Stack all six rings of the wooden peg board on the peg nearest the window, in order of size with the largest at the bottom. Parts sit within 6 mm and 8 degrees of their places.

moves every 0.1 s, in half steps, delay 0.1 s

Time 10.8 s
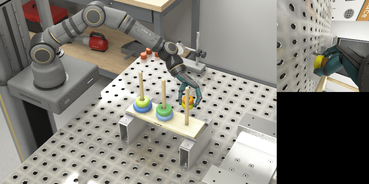C539 R532752545481571432597500474041t513512605i517566606m503564605e446678596

R499602498t501515497i500490498m501496499
R497574499
R497548499t501510499i499493499m500497499
R497524499
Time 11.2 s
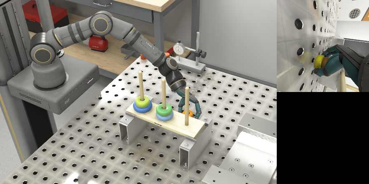C539 R532769545481571432597500474041t513512604i518566605m504564605e451689598

R499510498
Rt501512498
Rt501513498i500492499m500496499
Rt501515498i500491499
Ri500490499
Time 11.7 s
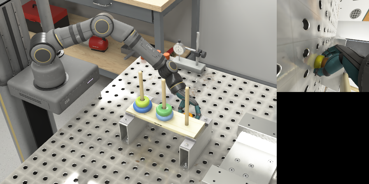C539 R532771545482571432597500474041t513512604i517566605m503564605e452691598

Rt500508500i500495500m500498500
R499500498t500499500i499500500m501500500
Ri500501500m500501500
R499502498t500498500i500502500m500502500
Rt500498500i500502500m500503500
Rt500498500i500503500m500503500
R499492498t500493500i500510500m500509500
R499480498t500493500i501513500m500509500
R499452498i501509500
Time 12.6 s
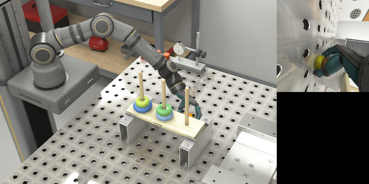C539 R532771545482571432597500474050t513508605i517571606m503569605e452691598

R497422499i501502500
R499394498i500498500
R499376498e466426480
R499368498
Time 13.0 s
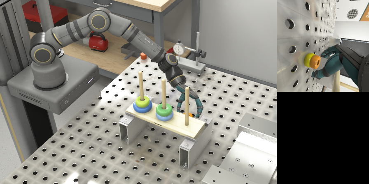C539 R532760545482571432597500475063t513502605i518578606m503576605e449684598

R497364497i500499500
R497364499
R499364498
R499364498
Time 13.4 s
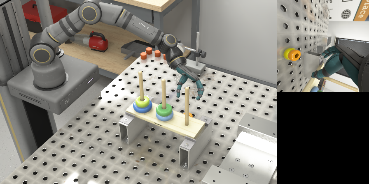C539 R532737545482571432597500475062t513502605i518577606m503576605e443672594

R499364498
R491364497
R479368494
R456380489
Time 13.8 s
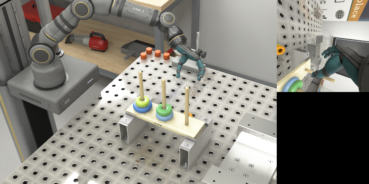C539 R532714545482571432597500475062t513502605i518577606m503576605e438665592

R429402483
R402430477
R382460473
R373482472
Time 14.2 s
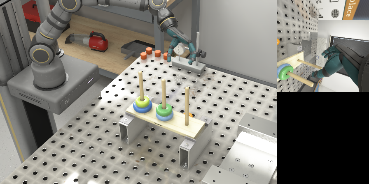C539 R521696542482571432597500475062t513502605i518577606m503576605e426656590

R369494471
R378504474
R394516478
R423528483
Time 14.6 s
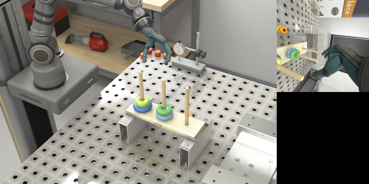C539 R500694538483571431597500475062t513502605i518577606m503576605e406647589

R454536488
R479532494
hold
hold
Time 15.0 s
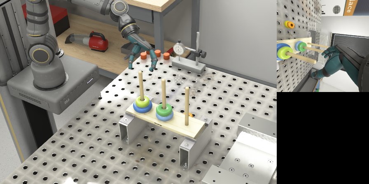C539 R490699536482571432597500475062t513502605i518577606m503576605e398645589

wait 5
R501500497
hold
hold
hold
R499514498
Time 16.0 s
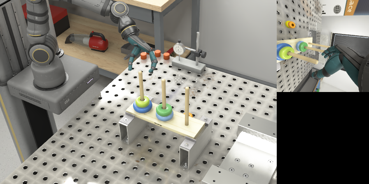C539 R490700536482571432597500474062t513502605i518577606m503576605e398645589

R499532498
R499562498
R499588498
R502612499
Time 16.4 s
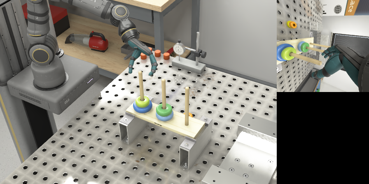C539 R490705536482571432597500474062t513502605i518577606m503576605e400645589

R500622500
R499618498
R497606499
R497580499
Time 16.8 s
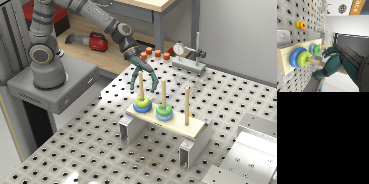C539 R490724536481570431597500474062t513502605i518577606m503576605e408647589

R500554500
R500530500
hold
R499504498
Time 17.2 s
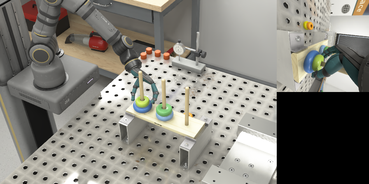C539 R490735536482571432597500474062t513502605i518577606m503576605e415650589

hold
hold
Rt500505500i500495500m500494500
Rt500511500i500490500m500489500
Rt500512500i500489500m500488500
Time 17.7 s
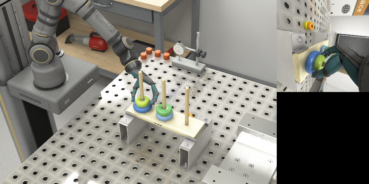C539 R490736536482571432597500474061t513502605i518576606m503576605e415650589

Rt500511500i500489500m500488500
Rt500501500i500499500m500500499
Rt500506499i500498499m500500499
Rt501513499i500495499m500499499
Rt501515498i500493499m500497499
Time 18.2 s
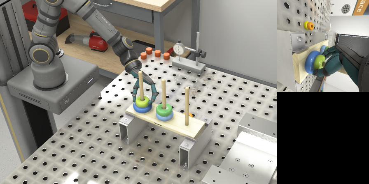C539 R490736536482571432597500474048t513508605i518569606m503567605e415650589

R499490498t501515498i500490499m500494499
R499476498
R499452498
R500424500i499490499
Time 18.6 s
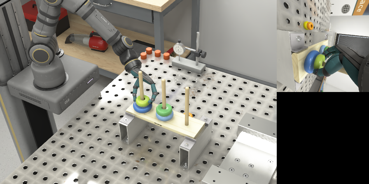C539 R490735536482571432597500474045t513510604i518569605m503567605e414649589

R500402500
R499390498
R499386498
R499384498
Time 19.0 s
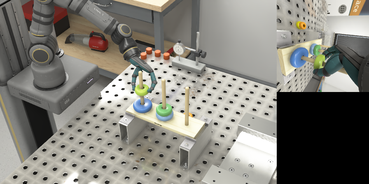C539 R490720536482571432597500474045t513510604i518569605m503567605e406647589

R502384499
R505388503
R518404515
R536430534
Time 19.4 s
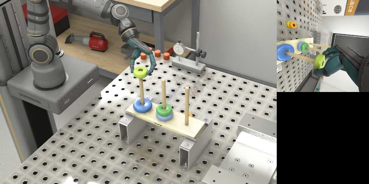C539 R490700536482571432597500474045t513510604i518569605m503567605e398645589

R560460554
R580488573
R587520581500504500500
R585554580499512498500
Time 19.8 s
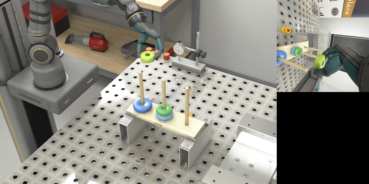C539 R498691544482571432597500474045t513510604i518569605m503567605e404646590

R569586564499520498500
R549612541499526498500
R528628520500528500500
R513636506500530500500t499514498m501495499
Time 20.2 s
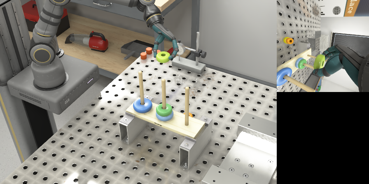C539 R511704556475571434594500465045t513510604i518569605m503567605e420652594

R504640501500530500500
R501642497500530500500
R501640496500530500500
R501640496499530498500
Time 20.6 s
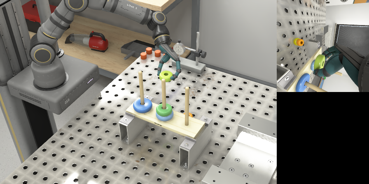C539 R512727557463571439586500448045t512510604i518568605m503567605e433662597

R501640497499530498500
R501640497500528500500t502514498
R501632496502522499500
R499616496
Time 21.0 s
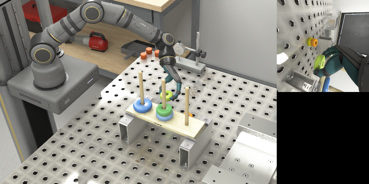C539 R512752557453570447575500434045t512510604i518568605m503567605e445677599

R499592498
R497564499
R499536498
R499516498
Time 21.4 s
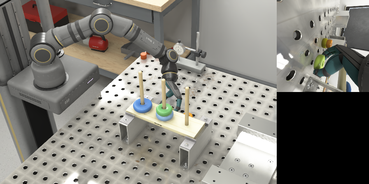C539 R512769557450571450571500430045t513510604i518568605m503567605e451688599

hold
hold
hold
R499500498t501507500i500495500m500497500
Rt500499500i500499500m500499500
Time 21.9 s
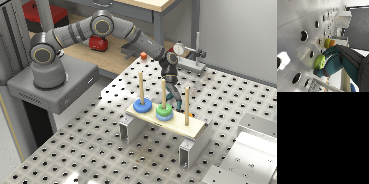C539 R512771557451571450571500430045t513510604i518568605m503567605e452690600

Ri500501500m500501500
R499498498500502500500t500499500i500502500m500502500
R499488498t500499500i500503500m500503500
R499468498500500500500t500498500i500503500m500503500
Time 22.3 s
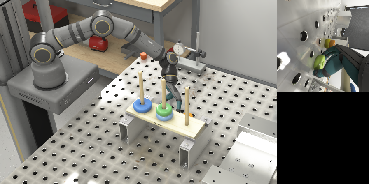C539 R512771557450571450571500430049t513507604i518570605m503568605e452690600

R497434499500494500500t500493500i500508500m500509500
R497404499500486500500t500488500i500513500m500514500
R496382499500478500500t500487500m500515500
R496370499500472500500i500507500
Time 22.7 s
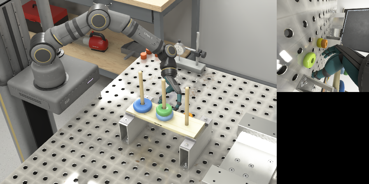C539 R512760557453571447574500433068t513499604i518580606m503579605e449683600

R496364499500468500500i500504500
R496362499500466500500
R496362501501466502500
R496364499501466502500
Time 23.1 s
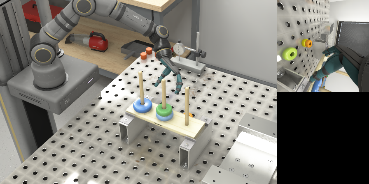C539 R512737557464571440586499448081t512492604i518586605m503586605e438666599

R487366492500466500500
R477370480500466500500
R455388460500472500500
R435410441498478501500
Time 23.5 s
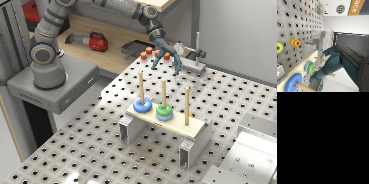C539 R510714555477571434594500467081t513492604i518586605m503586605e423654595

R418442424
R410470416500494500500
R416498422
R430516434
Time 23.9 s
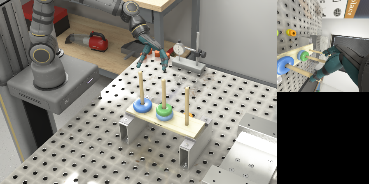C539 R497705543483571432597499475081t513492604i518586605m503586605e407647590

R454530456
R475534475
R490526489
hold
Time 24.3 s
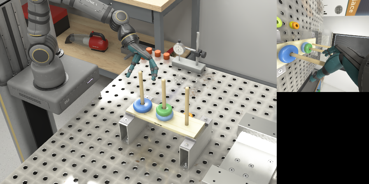C539 R489709536482571432597500475081t513492604i518586605m503586605e400645589

hold
hold
hold
R500510500
R500526500
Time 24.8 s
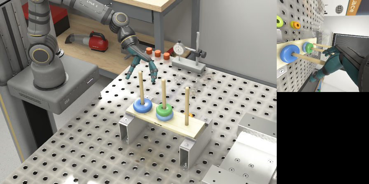C539 R489710536482571432597500475081t513492604i518586605m503586605e400646589

R499552498
R499576498
R499598498
R499610498
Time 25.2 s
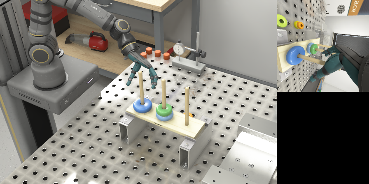C539 R489720536482571432597500474081t513492604i518586605m503586605e404646589

R499604498
R499592498
R500568500
R500546500
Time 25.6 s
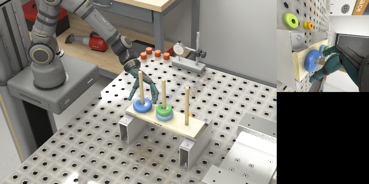C539 R489737536482571432597500474081t513492604i518586605m503586605e414649589

R499524498
hold
R499502498
hold
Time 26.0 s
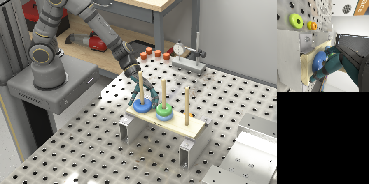C539 R489741536482571432597500475081t513492604i518586605m503586605e418651589

hold
Rt500507500i500496500m500494500
Rt500512500i500490500m500488500
Rt500512500i500489500m500488500
R499500498t500511500i500490500m500488500
Rt500505501i500498501m501500500
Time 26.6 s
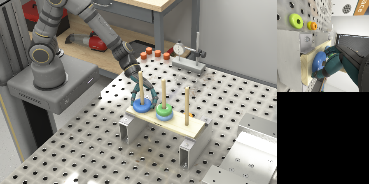C539 R489741536482571432597500475064t513501604i518579605m503577605e418651589

Rt501519501i500490502m501497500
Rt502532497i499482500m501493499
Rt502534496i499479500m500490499
R501492497t502533495i499477499m500488499
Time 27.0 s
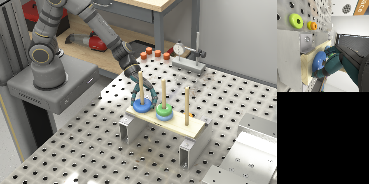C539 R489741536482571432597499474063t513503605i518579606m503577605e418651589

R501478497
R501452497
R499424498
R499402498
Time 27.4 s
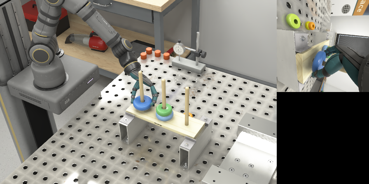C539 R489736536482571432597500475063t513502605i518579606m503577605e416650589

R499390498
R499386498
R499386498
R499386498
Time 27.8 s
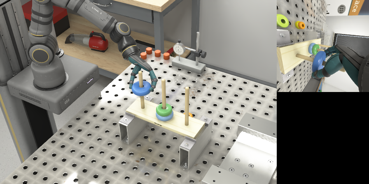C539 R489718536482571432597499475064t513502605i518579606m503577605e405646589

R499386498
R507392496
R515404489
R538428475
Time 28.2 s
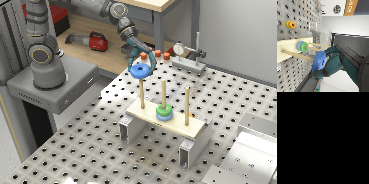C539 R489699535482571432597500475064t513502605i518579606m503577605e398645589

R565456456
R592480441
R607494429
R614498425
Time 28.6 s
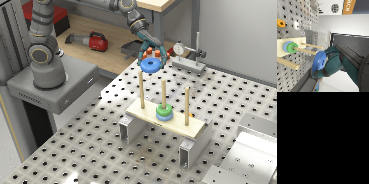C539 R501691528482571432597500474064t513502605i518579606m503577605e406647588

R618500422
R611506426
R597514435
R571526452
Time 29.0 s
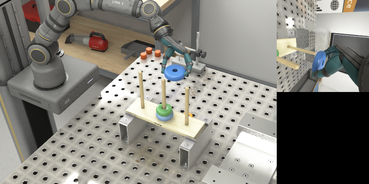C539 R520691516481571432597501474064t513502605i518579606m503577605e428657582

R543534469
R520532485
hold
hold
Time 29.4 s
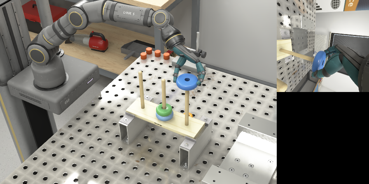C539 R528697511482571432597500474064t513502605i518579606m503577605e438667577

R499502498
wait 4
R497498499
hold
hold
hold
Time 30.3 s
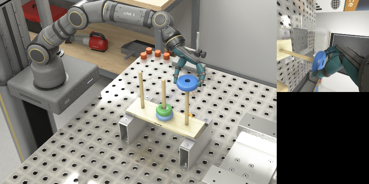C539 R528697511482571432597500475064t513502605i518579606m503577605e438667577

R497508499
R497518497
R497530497
R497540499
R500560500
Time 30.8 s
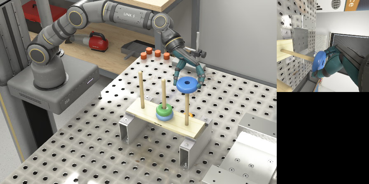C539 R528700511482571432597500475064t513502605i518579606m503577605e437667577

R500582500
R499598498
R497604499
R497606499
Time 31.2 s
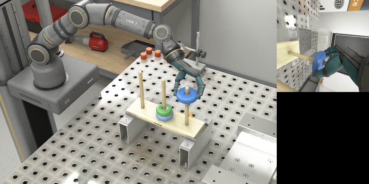C539 R528712511482571432597500475064t513502605i518579606m503577605e439668579

R498606501
R498602501
R498594501
R499572498
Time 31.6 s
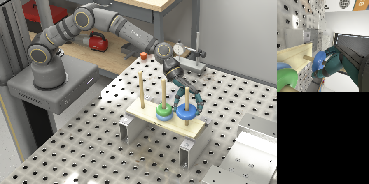C539 R528731511482571432597500474064t513502605i518579606m503577605e443672581

R499550498
hold
R497510499
hold
